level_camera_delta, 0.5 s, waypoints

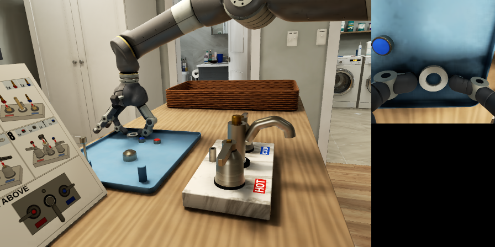R -191 268 824, -5 100 2, -94 -6 34, 40, tips 0 -33 158, 30 122 159, 0 31 160, -30 124 157. Base. Camera 1117, -1 28 96, 100 5 0

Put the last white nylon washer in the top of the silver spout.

R499500500500500500487t500507500i500502498m500494500r500500500 B500500500
